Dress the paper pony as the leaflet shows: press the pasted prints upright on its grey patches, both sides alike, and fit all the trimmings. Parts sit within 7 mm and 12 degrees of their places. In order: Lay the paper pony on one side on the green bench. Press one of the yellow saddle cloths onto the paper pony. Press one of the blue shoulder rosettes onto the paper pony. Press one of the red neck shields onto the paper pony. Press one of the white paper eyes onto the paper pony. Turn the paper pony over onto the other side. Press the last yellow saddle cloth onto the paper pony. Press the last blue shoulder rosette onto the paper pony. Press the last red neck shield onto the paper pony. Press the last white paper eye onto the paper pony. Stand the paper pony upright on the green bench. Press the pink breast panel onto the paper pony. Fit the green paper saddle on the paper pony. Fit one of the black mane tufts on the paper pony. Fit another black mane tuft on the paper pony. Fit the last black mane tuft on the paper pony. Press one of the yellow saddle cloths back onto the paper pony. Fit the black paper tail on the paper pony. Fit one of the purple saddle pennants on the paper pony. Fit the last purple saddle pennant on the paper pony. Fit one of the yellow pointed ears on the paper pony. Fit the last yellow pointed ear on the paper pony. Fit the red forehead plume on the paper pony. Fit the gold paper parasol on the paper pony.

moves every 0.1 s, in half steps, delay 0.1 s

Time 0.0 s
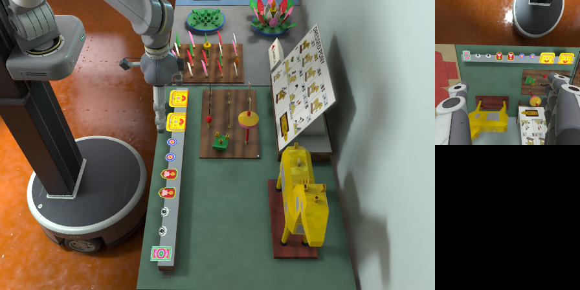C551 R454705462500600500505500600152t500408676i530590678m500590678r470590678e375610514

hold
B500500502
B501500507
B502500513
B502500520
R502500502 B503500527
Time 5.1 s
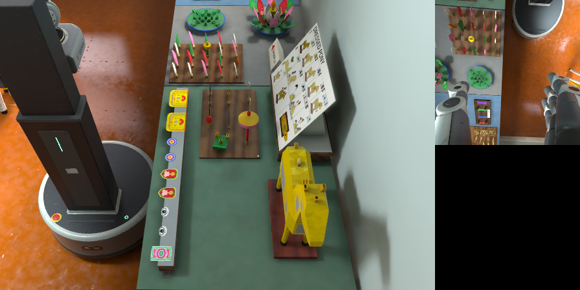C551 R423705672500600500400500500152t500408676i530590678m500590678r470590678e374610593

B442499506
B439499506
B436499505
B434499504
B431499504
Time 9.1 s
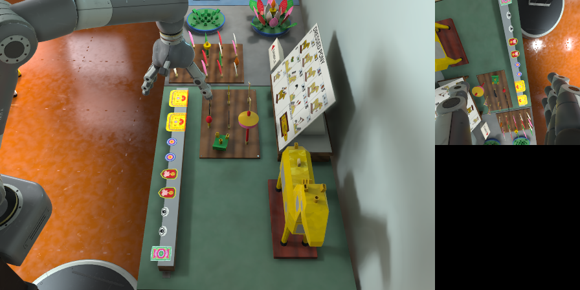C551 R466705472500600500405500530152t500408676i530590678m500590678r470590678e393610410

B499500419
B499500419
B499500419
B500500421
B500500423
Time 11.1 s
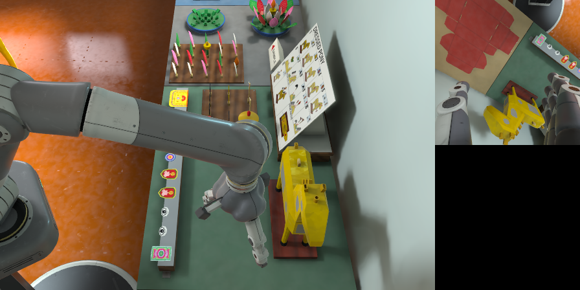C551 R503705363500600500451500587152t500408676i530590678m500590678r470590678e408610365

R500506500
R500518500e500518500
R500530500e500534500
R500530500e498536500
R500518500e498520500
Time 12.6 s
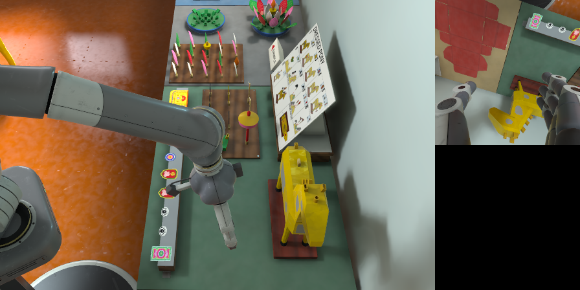C551 R494711376518598493482510598133t500421677i530577679m500577679r470577679e391608373

R482508541503528478500t500510501i500496501m500496501r500496501
R484510539503526476500t500501500i500498500m500498500r500498500
R486510537505526476500t500505502i500496501m500496501r500496501
R488510538507526476500t500496499i500501499m500501499r500501499
R492512538507524474500
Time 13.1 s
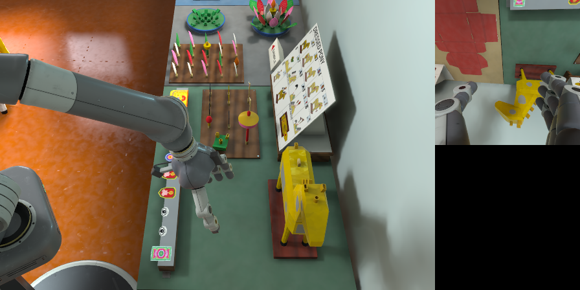C551 R490713387537592489510507599128t500424677i530576679m500576679r470576679e379604377

R494514536505522474500
R494514534507520476500i500501500m500501500r500501500
R497514530507518478500
R499514528507518478500
R501514528507516478500
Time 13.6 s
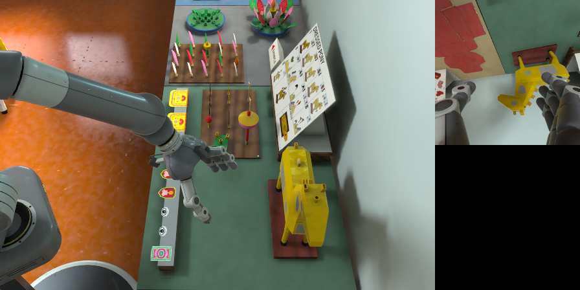C551 R489717396554583485531497595133t500421676i530577678m500577678r470577678e375603380

R503514526509516478500
R503514524509516480500
R503516526509516480500
R505518526509516476500
R509520528511518474500
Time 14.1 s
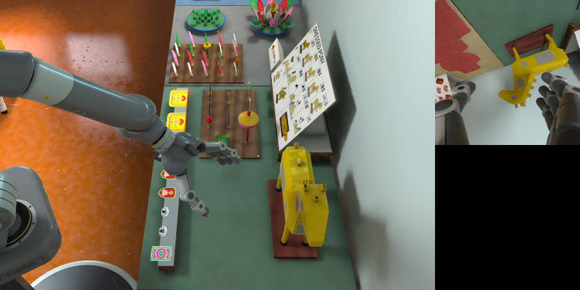C551 R490721403567572482543482589133t500421676i530577678m500577678r470577678e378604382

R513522533513518473500
R514524535513518471500
R515526533513518471500
R517528533515516471500
R521528533515516471500
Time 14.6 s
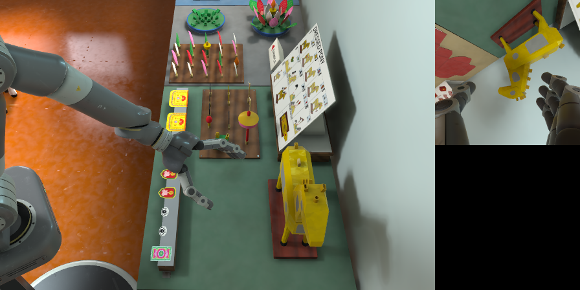C551 R494727412580556478550459577133t500421676i530577678m500577678r470577678e391608390

R523530531515516471500
R523532529517514471500
R525534529519512471500
R529534529519512471500
R531536529519512473500
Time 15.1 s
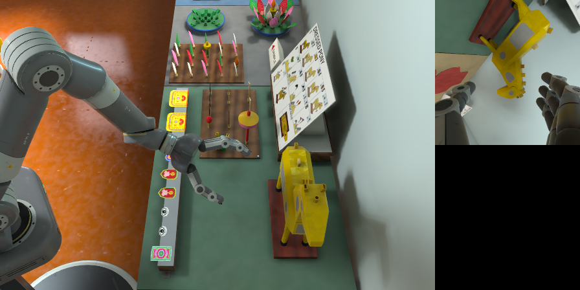C551 R500735420589537474545434560133t500421676i530577678m500577678r470577678e408620403

R533538530519510473500
R535540526521508473500
R539542526523506473500
R541542526523506473500
R543544524525504475500
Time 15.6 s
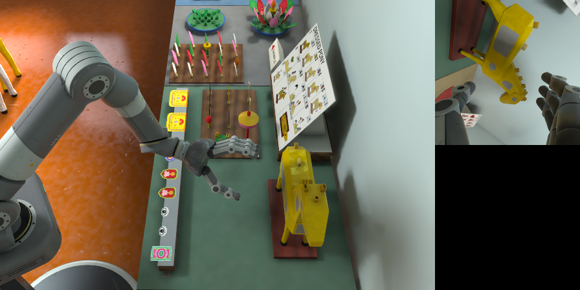C551 R511746428594520471530414540133t500421676i530577678m500577678r470577678e423638417

R545546524527500477500e530576541
R549548522527498477500e516576553
R551548522527498477500e508578554
R549546520527496479500e506578548
R545540516525494483500e504566536
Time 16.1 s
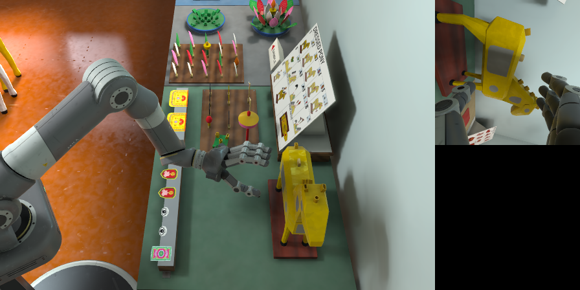C551 R524758435596506474510402515133t500421676i530577678m500577678r470577678e430660430

R540534512521492489500e505554524
R530526507514494493500e505538512
R520518505510496494500
R510510502
hold
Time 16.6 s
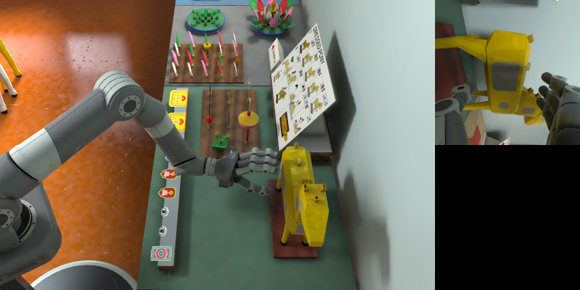C551 R532766438598500478500400500133t500421676i530577678m500577678r470577678e431674436

R500498500500498500500
hold
R500500500
R504500498
R522500495
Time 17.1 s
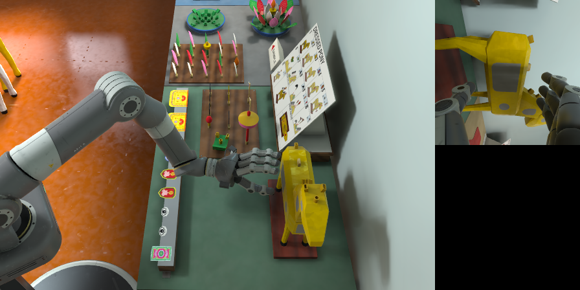C551 R533766438598500479500400500133t500421676i530577678m500577678r470577678e432674436

R542500492
R553502488
R553500488e515518489
R551500488e506518498
R548500490e510518492
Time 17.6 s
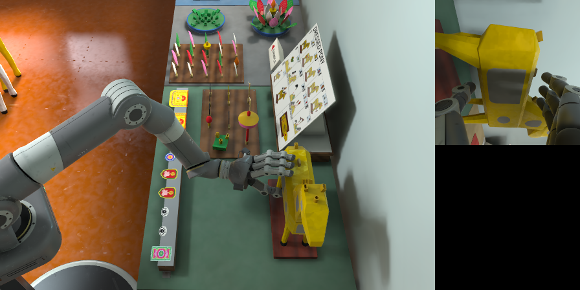C551 R545766435598499479500400500133t500421676i530577678m500577678r470577678e435678433

R542500492e513516489
R530500493
R514500499
hold
hold
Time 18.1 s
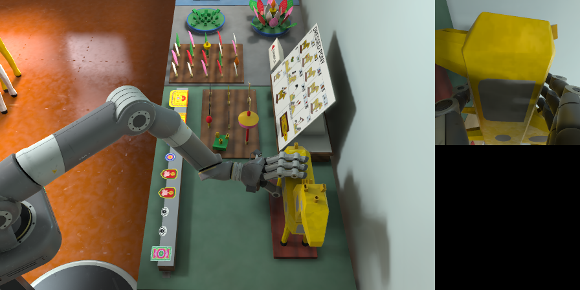C551 R553766434598500479500400500133t500421676i530577678m500577678r470577678e437682431

hold
Rt500506500i500495500m500495500r500495500
Rt500513500i500488500m500488500r500488500
Ri500488500m500488500r500488500
Ri500501500m500488500r500488500
Rt500494500i500503500m500488500r500488500
Rt500499501i500494501m500499500r500499500
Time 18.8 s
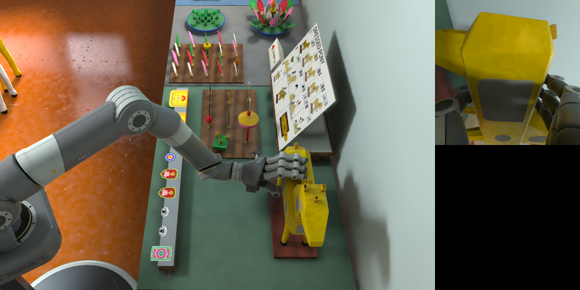C551 R553766434598500479500400500111t500430676i530571678m500565678r470565678e437682431

Rt500512502i500487501m500497501r500497501
Rt500525502i500482502m500493501r500493501
Rt500525501i500483501m500490501r500490501
Rt500528498i500476500m500486499r500486499
Ri500476500
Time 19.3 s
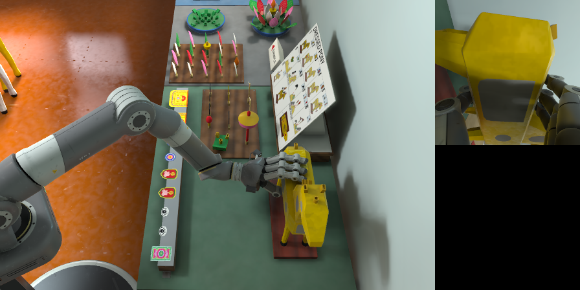C551 R553767434598500479500400500103t500432677i530570678m500558679r470558679e437682431

hold
Ri500480501m500490500r500489500
Rt500529500r500490500
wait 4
R498494500
hold
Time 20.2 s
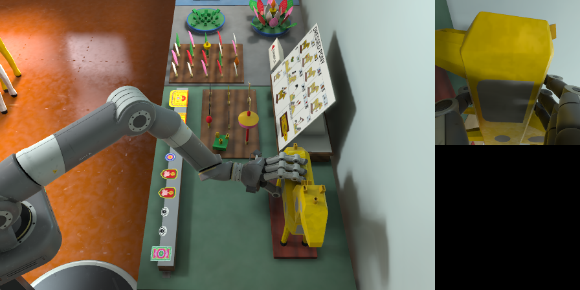C551 R553766434598499479499400500101t500431676i530567677m500556678r470556678e437682431

hold
hold
R500494500
R498486498500502502500
R496478496500504506500
R494476492501510512500
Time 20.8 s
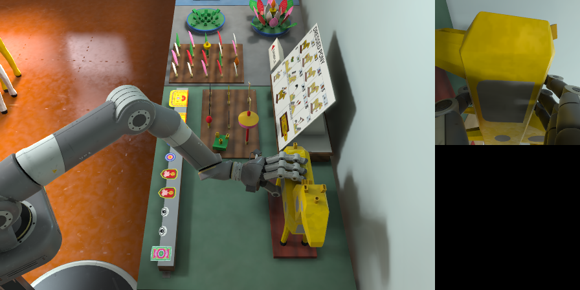C551 R553765434598500479500400500102t500431676i530567677m500556678r470556678e437681431

R489478487501516520500
R487480483501520524500
R485480483503522526500
R485482485503522528500
R485484485505524528500
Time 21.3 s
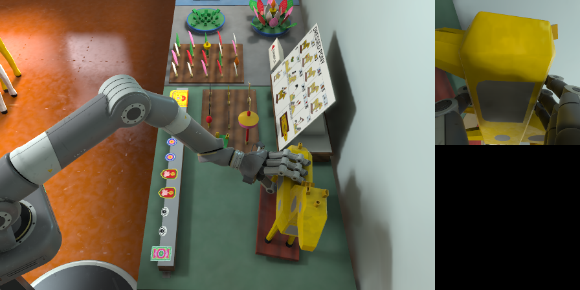C551 R550761430592518465518402495102t500431675i530568677m500556678r470556679e436668426

R483490487507524528500
R485494487509522528500
R485494487509522528500
R487494485511524529500
R485500487511524527500
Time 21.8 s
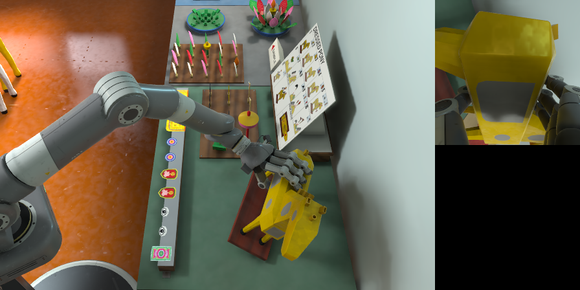C551 R545760426574543449540410482103t500431675i530568677m500557678r470557679e437661419

R484504489513524527500
R484508489515524527500
R486508491515522525500
R486512491515522525500
R486514493517524525500
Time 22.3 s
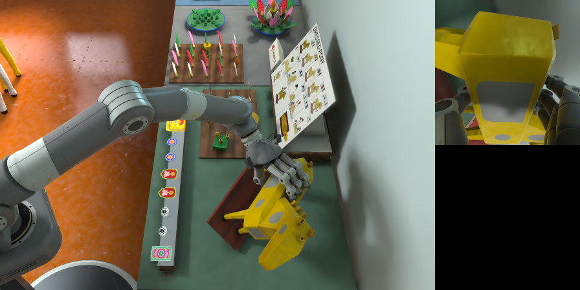C551 R541763423549565442553425461103t500431675i530568677m500557679r470557679e441662413

R486518493519524523500
R486520493521524523500
R484522495521522523500
R484524497521522521500
R484526497521522519500
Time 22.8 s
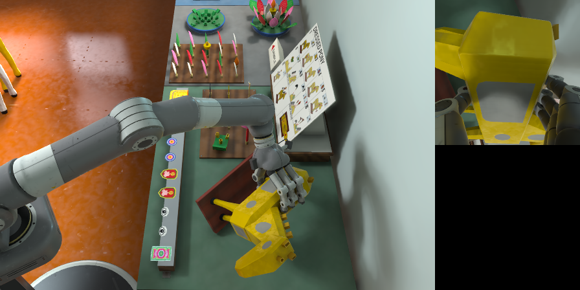C551 R537769421522583448555446436103t500431675i530568677m500557678r470557679e446671408

R486528499523524519500
R486532499525524519500e521550469
R484534501527522517500
R484534499527522515500
R484532501525522515500
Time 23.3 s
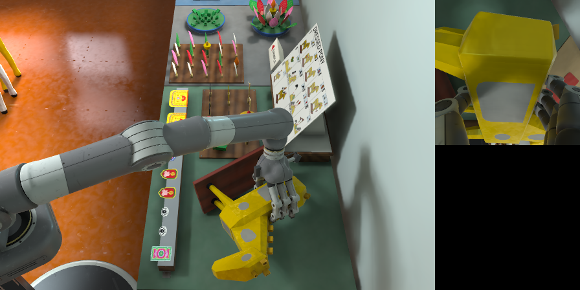C551 R533779421499594465545469416103t500431675i530568677m500557678r470557679e452681401

R484532503525522513500
R486530503524518511500
R488526501522516509500
R488524501520514507500
R488524501520514507500
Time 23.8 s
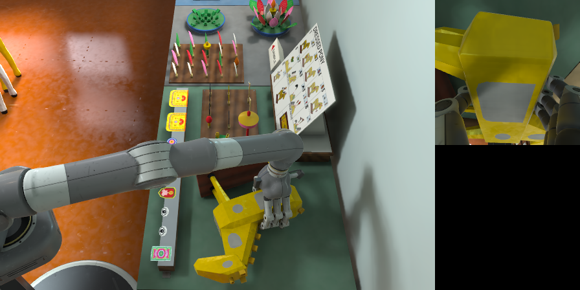C551 R529789423486598487530491405103t500431676i530568677m500557678r470557679e454688392

R488524501520514507500
R490522502520514507500
R490518504518512507500
R494516500512508505500
R496514500508504504500i500477501m500488499r500488499
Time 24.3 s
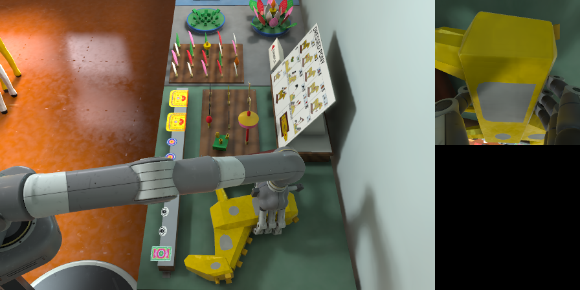C551 R526797424481598504518507402103t500432676i530568677m500557678r470557679e456691384

R498510500
R498508500504500502500
R498504500
hold
R500496500
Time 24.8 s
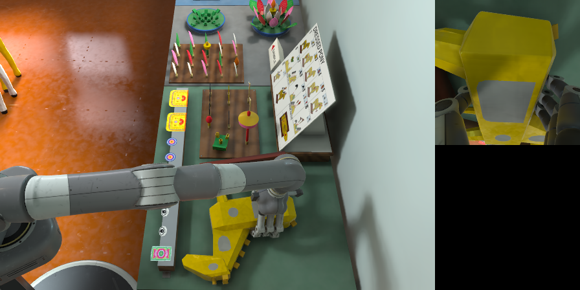C551 R526800424479597507515511402102t500432676i530569677m500557678r470557678e456695383

hold
R498500500500500498500t500524501i500485502r500494500
Rt500517503i500493502m500495502r500499501
R500498500t500501505i500516500m500508503r500520501
Rt500485503i500534493m500524502r500542495
